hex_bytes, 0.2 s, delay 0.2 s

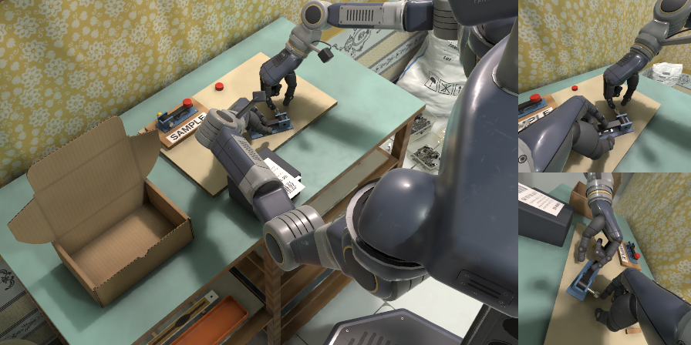R 20 1022 1055, 4 99 -10, -94 0 -34, 9, tips 15 30 124, 15 63 126, 6 43 74, -9 40 66, -21 39 60. L -16 1009 969, 59 78 21, 32 2 -95, 10, tips 15 -29 124, 15 -65 126, 6 -43 74, -10 -40 66, -21 -39 60. Base. Camera 1056, -2 77 63, 100 3 0

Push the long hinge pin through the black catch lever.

86080680A800800800E99800800800800800800800800800800800800800800800800800800800800800D2B800800800800800800800800800800800800800800800800800800
